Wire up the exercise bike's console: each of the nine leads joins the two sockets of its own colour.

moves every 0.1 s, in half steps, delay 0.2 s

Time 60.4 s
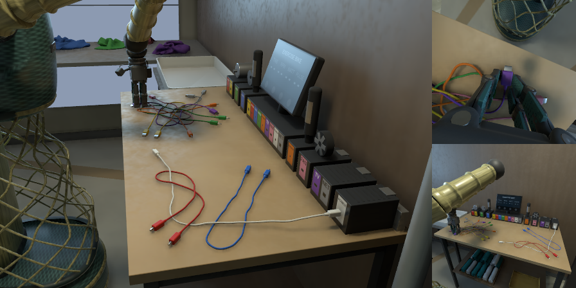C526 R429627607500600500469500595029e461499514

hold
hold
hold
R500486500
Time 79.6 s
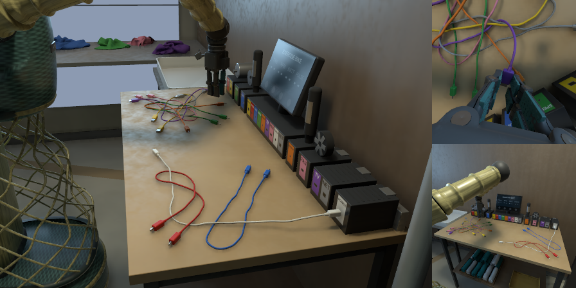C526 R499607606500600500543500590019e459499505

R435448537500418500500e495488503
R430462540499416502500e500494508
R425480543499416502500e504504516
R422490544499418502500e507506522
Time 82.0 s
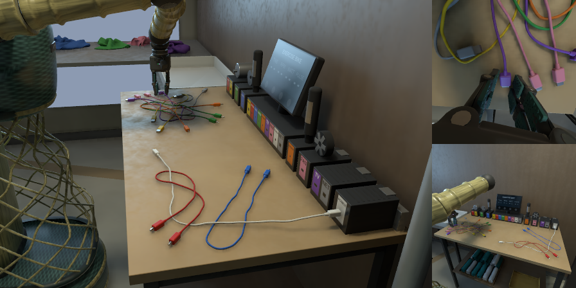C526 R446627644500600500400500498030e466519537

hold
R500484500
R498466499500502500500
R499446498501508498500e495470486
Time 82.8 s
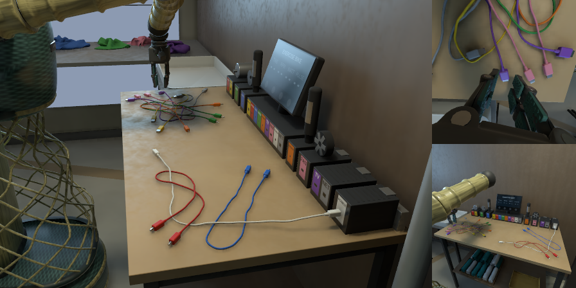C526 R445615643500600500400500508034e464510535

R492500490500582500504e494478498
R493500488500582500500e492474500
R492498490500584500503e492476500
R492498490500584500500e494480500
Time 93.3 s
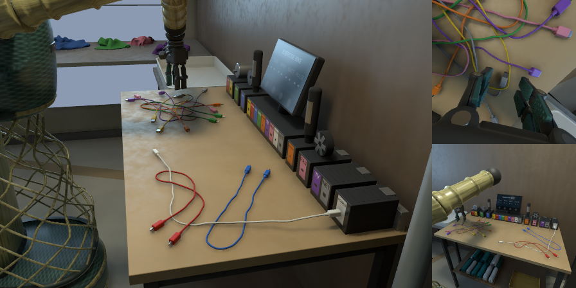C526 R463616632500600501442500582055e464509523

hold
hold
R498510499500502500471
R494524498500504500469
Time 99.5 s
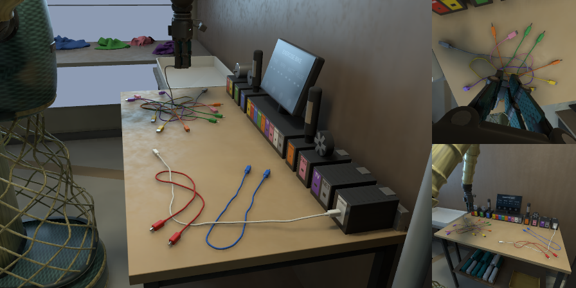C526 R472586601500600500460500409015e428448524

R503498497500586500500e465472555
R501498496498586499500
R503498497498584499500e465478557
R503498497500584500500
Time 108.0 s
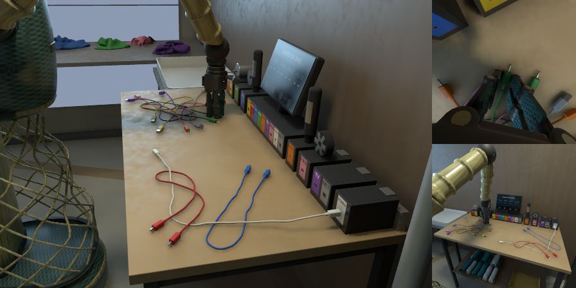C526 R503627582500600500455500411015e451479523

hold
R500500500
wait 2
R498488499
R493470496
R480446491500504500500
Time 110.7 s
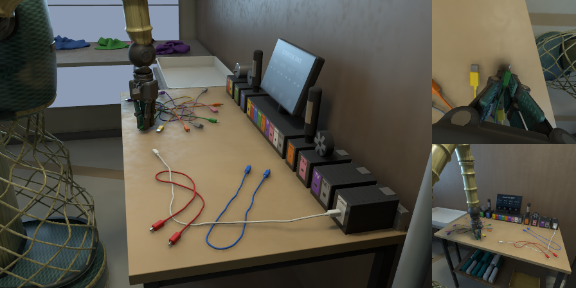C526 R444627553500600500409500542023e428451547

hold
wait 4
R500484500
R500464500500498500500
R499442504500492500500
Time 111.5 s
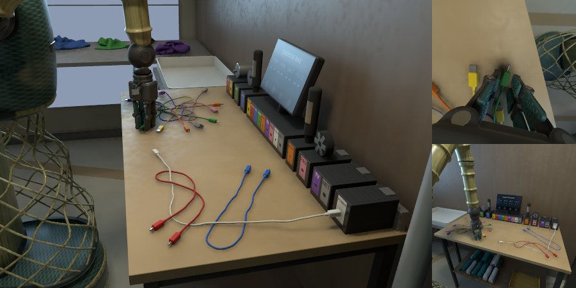C526 R443627553500600500409500542023e427450547

R496434509500480500503
R495452519500454500500e458464477
R492476531500430500504e481486485
R491492535499418502500e498496491
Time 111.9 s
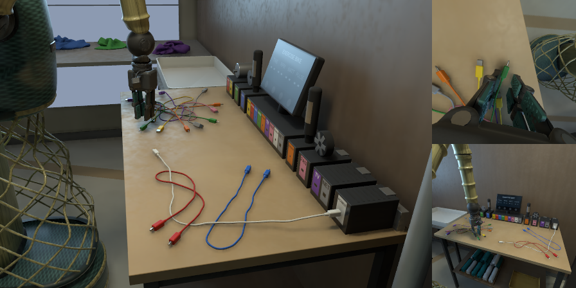C526 R443615555500600500405500531026e417440542

R490496537500414500500e504500491
R488498538500414500500e507504489
R486498538500414500504e508506486
R489496536500414500500e511506480
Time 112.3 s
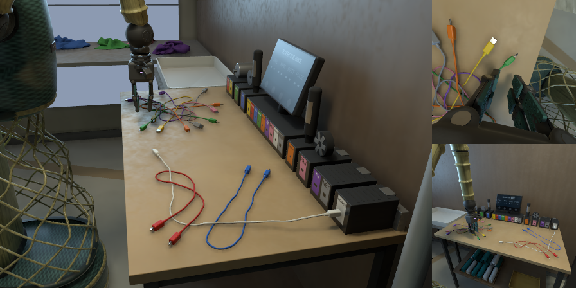C526 R441613562500600500404500470027e417440541

R489496536502414501500e514508477
R490498539502414501500e517510475
R488498538500414500504e520514470
R489496536500416500500e524518465
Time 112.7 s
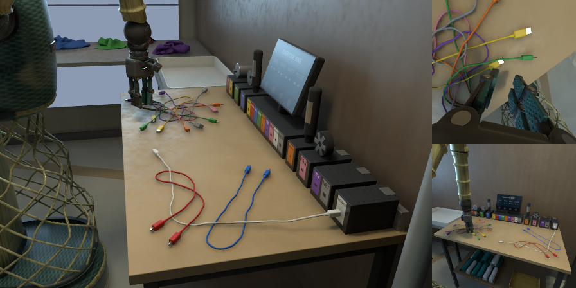C526 R438612570500600500442500418031e419442537

R489496536500416500500
R489496536502414501500
R488496538501414502504e536530456
R489498536499414502500e540536459
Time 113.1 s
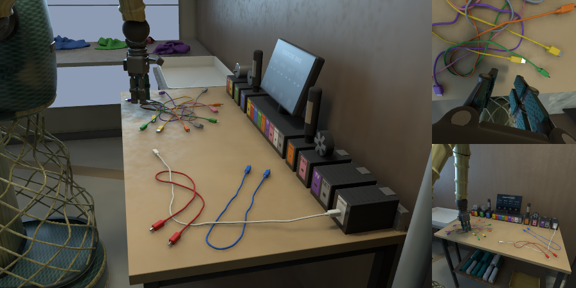C526 R436611578501600500503500400035e424445530

R490498537500414500500e536536466
R488498538500414500500e534536474
R488496538502414501504e533534477
R488496538502414501500e531534483
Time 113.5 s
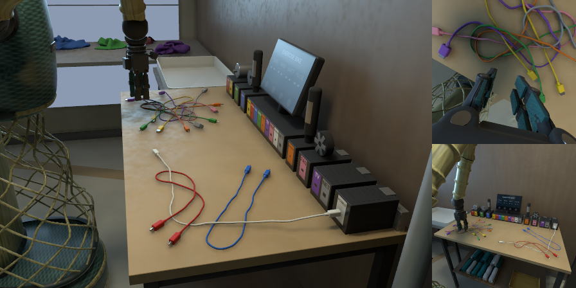C526 R433611586500600500563500423040e432453523

R489498536500414500500e530536487
R488498538500414500500e529536491
R488496538500414500504e528534495
R488496538500414500500e527532499
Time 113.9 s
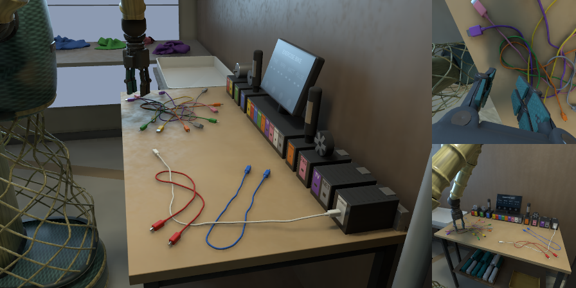C526 R431610594500600500597500477043e439460520

R488498538502414501500e524532502
R488498538502414501500e524532504
R487496536500414500504e523532506
R487496536500414500500e523532508
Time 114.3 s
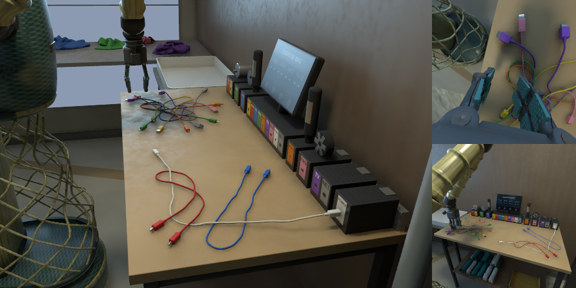C526 R428610603500600500591500541048e444467521

R489498536499414502500e522532512
R490498539500414500500e521532514
R488498538500414500504e521532516
R486504540502414501500e519532522
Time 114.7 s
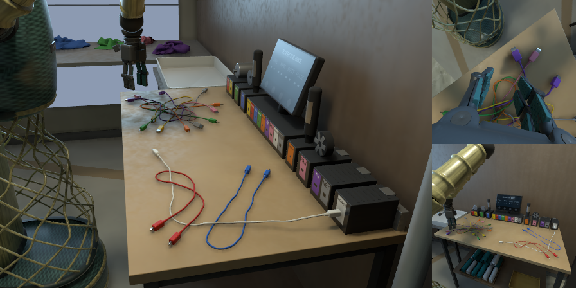C526 R426609610500600500548500588052e449474523

R488514540502420501500e519534530
R489528536500444500500e520536536
R491536527500470500500
R494528517500486500500
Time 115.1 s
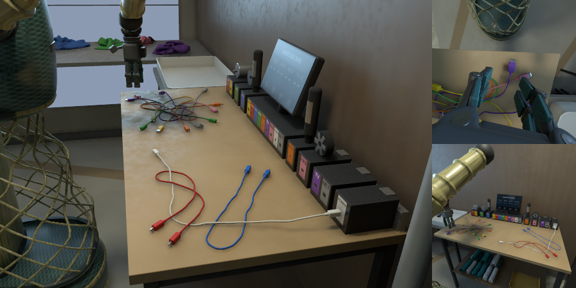C526 R423611619500600500490500599056e453482530

R498512508
hold
hold
hold
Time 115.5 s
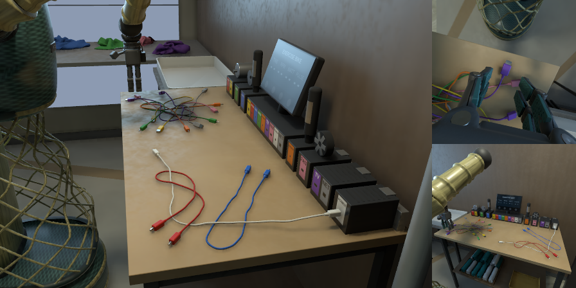C526 R422616622500600500480500598056e454484534

R488504497500504500476
R476510496500506500500
R465518493500510500500
R458526493502512501495e502508525
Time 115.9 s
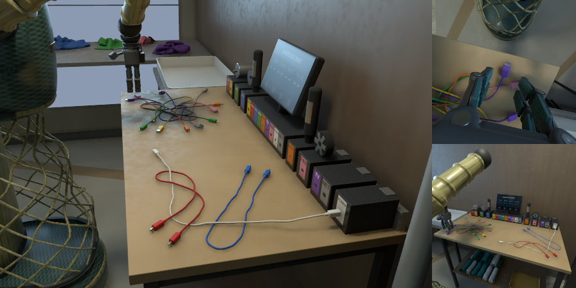C526 R420617621500600500483500598035e454484535

R469536494500508500500e508518525
R486540498500504500500
R498530501
R500518500
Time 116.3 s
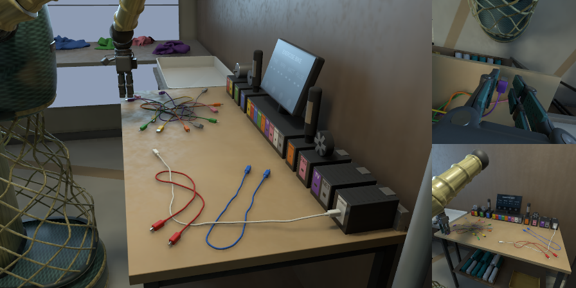C526 R414624620500600500489500599030e455487541

R500508500
hold
R500500500
R500500500500500500470
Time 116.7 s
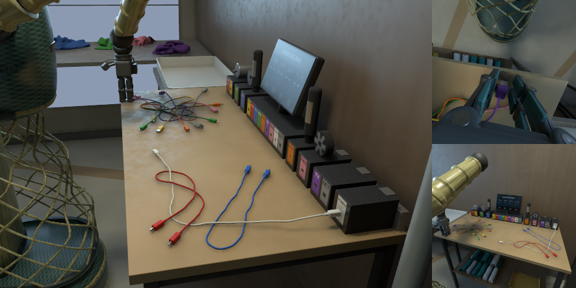C526 R414627620500600500489500599030e455488542

hold
hold
hold
hold
hold
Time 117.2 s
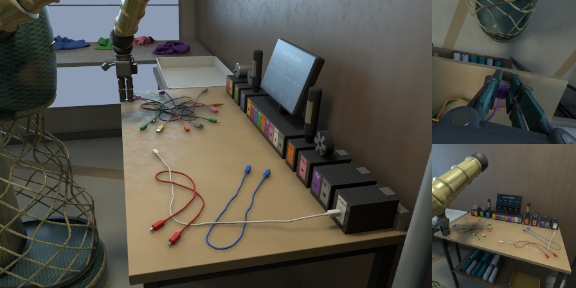C526 R414627620500600500489500599019e455488542

R501484498
R504466493e492478475
R511438482500506500500e487462447
R520416472500518500500e478446426
R527414468500546500500e473442423
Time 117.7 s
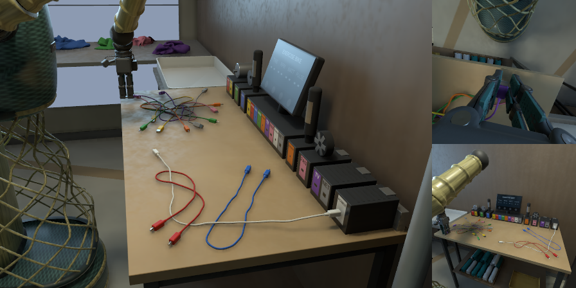C526 R415619619500600500491500600019e454484536

R533428469500570500500e468444434
R536446474498584501500e467450450
R537460477498588501500e470456463
R539472477500588500500e472460472
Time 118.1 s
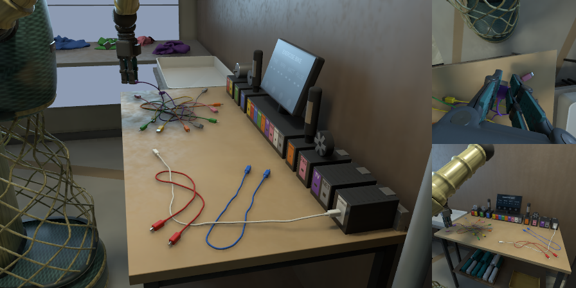C526 R422604612500600501536499593019e447472522

R541476478500588500500e471462478
R541482476498588499500e472464482
R544484474498588499500e469464484
R545486470500588500500e469464486
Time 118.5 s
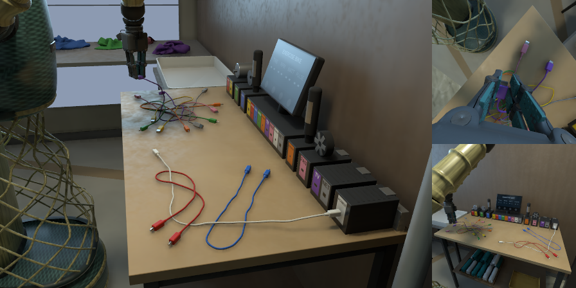C526 R431598607500600500586500551019e441464516

R546488466500588500500e471464486
R545492462498588499500e470466490
R546494458498588499500e469468494
R545496456498588499500e469466494
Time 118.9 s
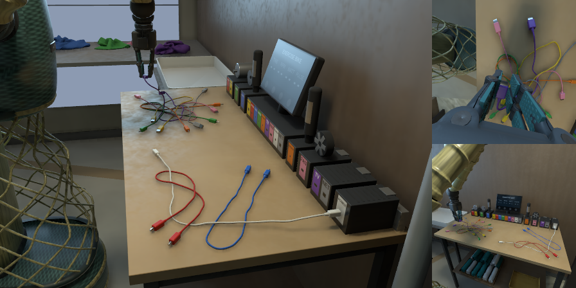C526 R440596600500600501599500486019e434456513

R543496453498588499500e468466498
R540500448498588499500e467468502
R539500446498588499500e466468504
R535502443499588498500e467468506
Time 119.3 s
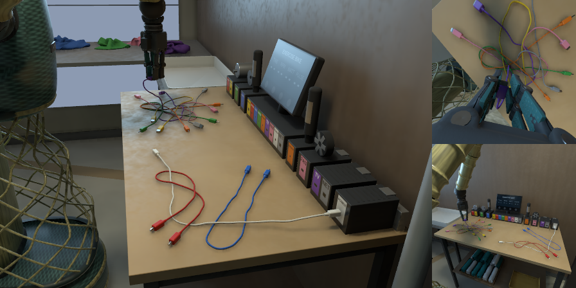C526 R450595589499600500569501428019e428450511

R532506440499588498500e470470511
R528508439500588500500e471472517
R527508437500586500500e472474520
R523512436498586499500e477478525
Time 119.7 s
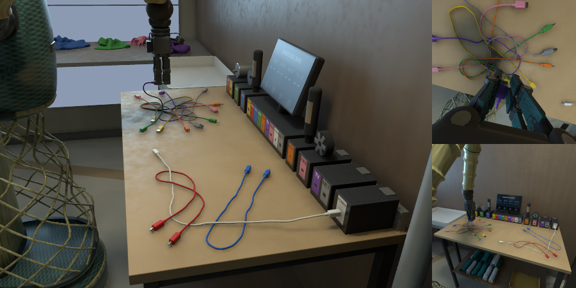C526 R458597575500600501502501400019e421444513

R519516435498588499500e480482528
R517520436498588499500e488488532
R515524434498588499500
R516534432498588499500
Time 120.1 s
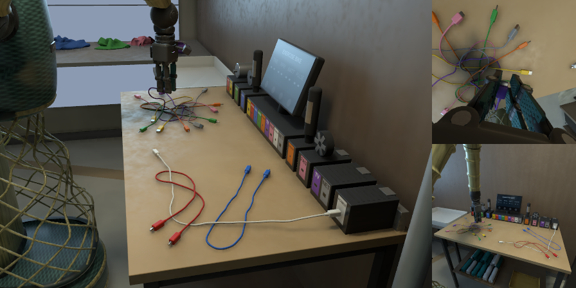C526 R462600560500600501440501420019e418440517

R516548430498584499500
R522566431500564500500
R525582434500542500500
R524584448498522499500e562558502
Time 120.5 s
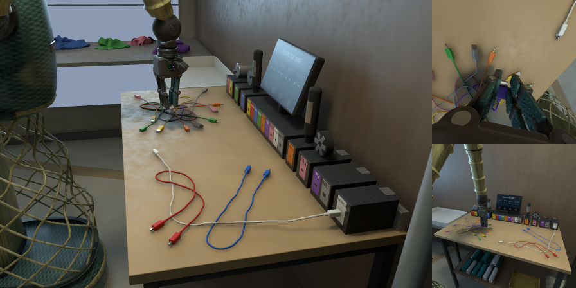C526 R465610547500600501408500460019e422443523

R519572468e555554502
R508550486e537538508
R503530495500498500511e522522510
R501514498e509510506
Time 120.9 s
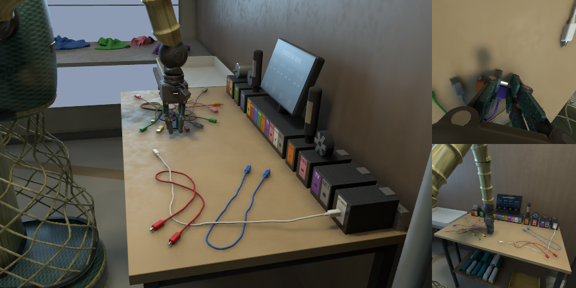C526 R470626538500600500405500469019e434454523

R500504500e503502503
hold
hold
hold
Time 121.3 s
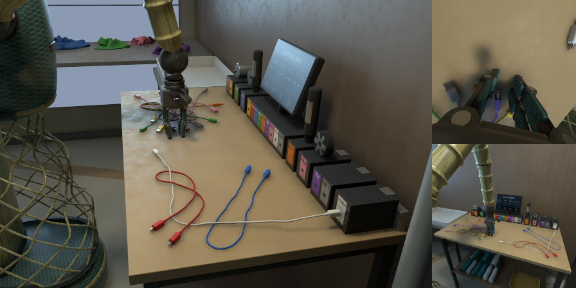C526 R470627538500600500405500469030e435456524

hold
hold
R499482502
R499462502
R500440508500494500500
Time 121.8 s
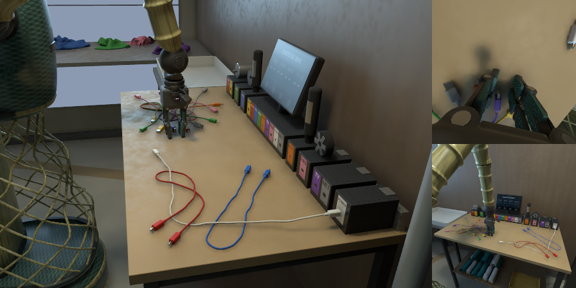C526 R470627538500600500405500469030e434455524

R503432521500486500503e456458480
R509450554500466500500e475476493
R515478585500444500503e501500511
R523492611500428500500e517516521
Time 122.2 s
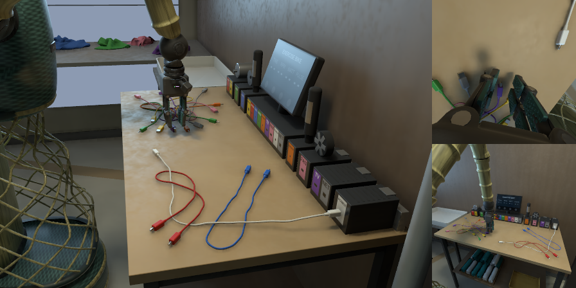C526 R470614542500600500408500462033e426447521

R523494626500420500503e525526523
R520494629502418501500e532532521
R520494629502418501503e537536518
R523494628502416501500e539542516
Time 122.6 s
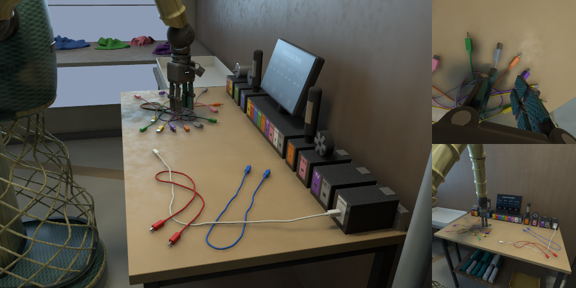C526 R475612570500600500448500415039e431452527

R525494628502416501504e543548517
R523494628502416499500e544554520
R520494629502418499500e543558526
R520494629502418501503e543564532
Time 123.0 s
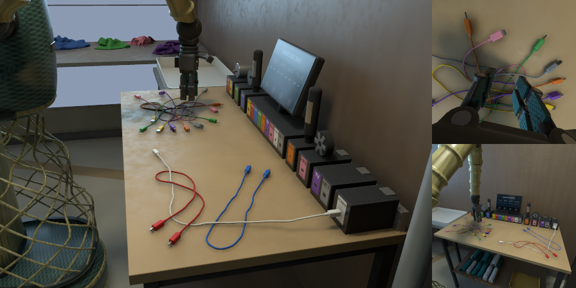C526 R480611594500600499501499400047e440462531

R522494630502416501506e541566540
R523496628502416501500e540568545
R521496625502418499503e536572553
R520502623502422499500e531574558
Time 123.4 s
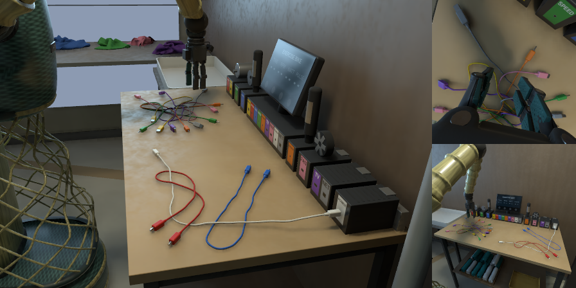C526 R485609622500600499560500420053e449477540

R520510613502430501500
R513526584502454501500
R507538551502476499500
R502530523
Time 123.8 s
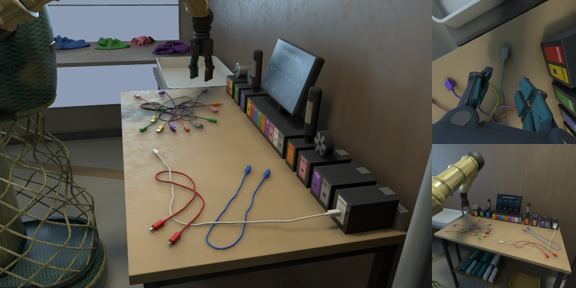C526 R489610647499600499593500463056e455492553

R500516506
R502504501
hold
hold
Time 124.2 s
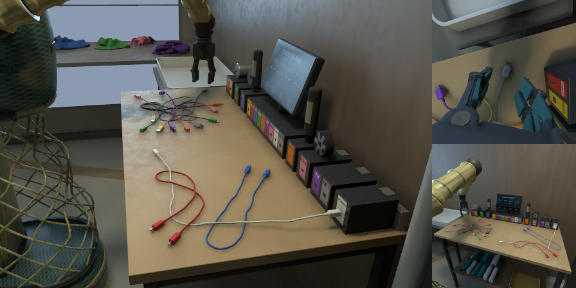C526 R490616652500600500595500469056e455495556

hold
R500512500500500500472
R500524500500500500471
R500540500500502500500e509526506
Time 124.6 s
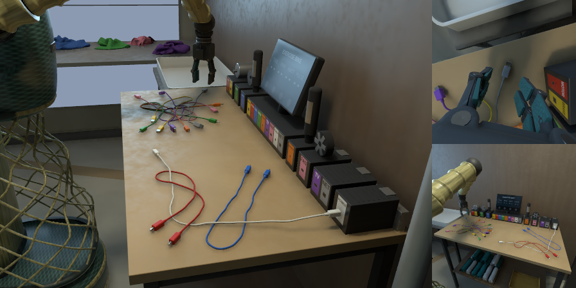C526 R490617652500600500595500468050e455496557

R501546498e511530507
R501538498e507524506
R500522500
R498510499
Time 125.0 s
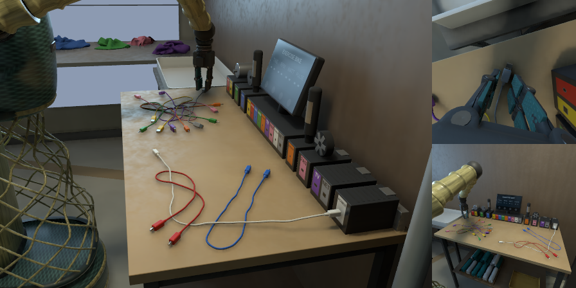C526 R491625652500600500595500468027e457501558

hold
hold
R500500500500500500473
hold
hold
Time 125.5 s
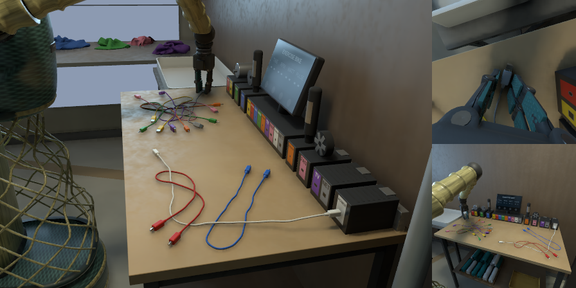C526 R490626651500600500595500468027e457502558

hold
hold
hold
R500482500
R500460500
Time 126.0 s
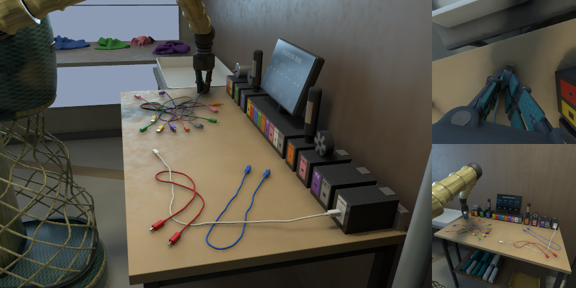C526 R490626652500600500595500468015e457502558

R501426498
R502402492500502500500e487446470
R510402468500506500500e488444451
R518424439499512502500e490450435
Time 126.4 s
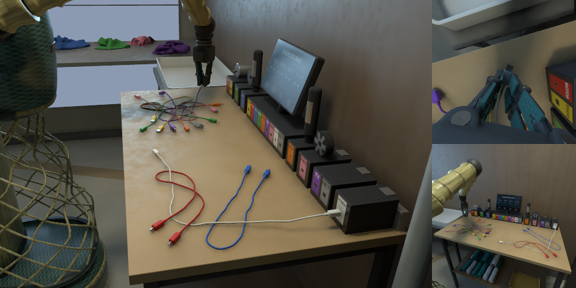C526 R491612651501600500594500467015e455493555

R526458408499518502500e495462422
R535486387500522500500e500472413
R538504378500524500500e500482411
R536508377498524501500e497486415
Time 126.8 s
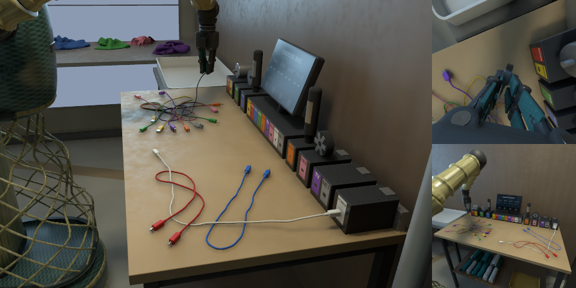C526 R496602633500600501590500456015e454484538

R536508377498524501500e495488416
R536506377498524499500e493490416
R536506377498524499500e491492417
R536506377500524500500e490494421
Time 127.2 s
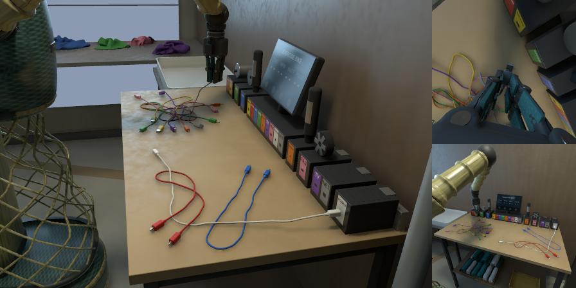C526 R504604606500600500580500440015e453481519

R537506380500522500500e488496420
R537506380498522499500e487500424
R536506379498524499500e484502426
R536506379498524499500e484504428
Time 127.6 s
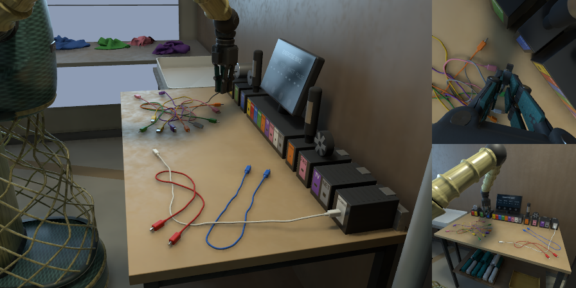C526 R512605579500600501569500427015e450481501

R536506377498524499500e483506431
R536506377498524499500e482508433
R536506377500524500500e482512435
R536506379500524500500e483514440
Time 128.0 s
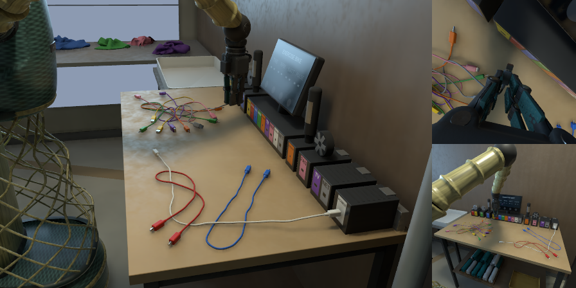C526 R519607553500600501554500416015e446482485

R536508379498524499500e482516442
R536506379498524499500e484518444
R536506379498522499500e484520448
R535506381498522499500e485522453
